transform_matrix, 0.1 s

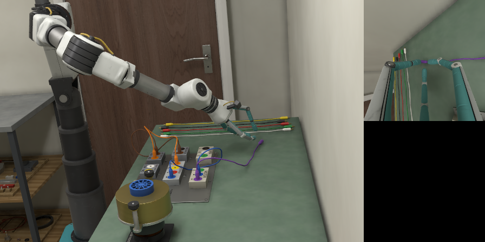R 703 -331 56, 65 36 -68, -59 -33 -74, 22, tips 0 -17 199, 15 9 199, -15 9 199. Base. Camera 516 -1955 664, -3 95 -31, 99 0 -11
matrix: 0.483 -0.592 0.645 0.703 -0.876 -0.325 0.357 -0.331 -0.002 -0.738 -0.675 0.056; gripper: 0.022; thumb: 0.000 -0.017 0.199; index: 0.015 0.009 0.199; middle: -0.015 0.009 0.199
base: 0.000 0.000 0.000

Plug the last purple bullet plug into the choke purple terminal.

matrix: 0.511 -0.556 0.655 0.707 -0.860 -0.336 0.385 -0.327 0.006 -0.760 -0.650 0.046; thumb: 0.000 -0.018 0.199; index: 0.016 0.009 0.199; middle: -0.016 0.009 0.199
